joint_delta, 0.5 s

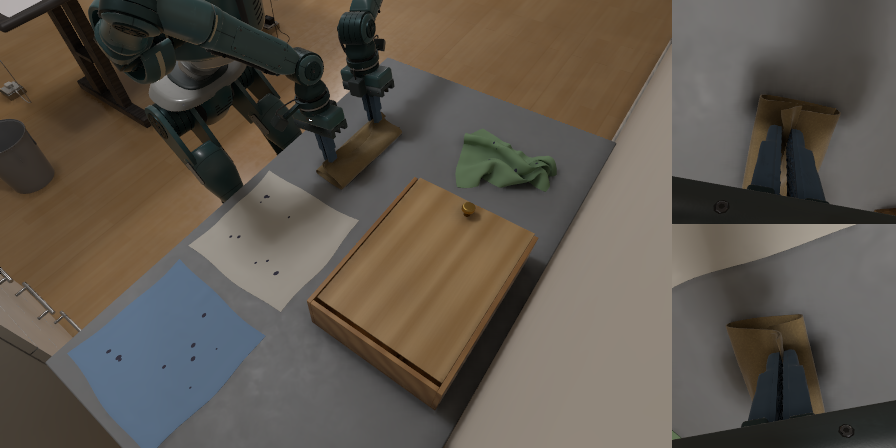R joints 129 14 -138 110 -73 46 169, 451 -83 43, 22 0 -97, -97 3 -22, 2. L joints 114 24 -120 108 -87 63 170, 456 78 42, 22 0 -97, 97 -2 22, 7. Torso joints 256. Base. Camera 933 -595 739, -41 43 -80, 78 62 -6

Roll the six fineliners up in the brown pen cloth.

R470529548407604596364498 L491489535403602560387501 B500500500
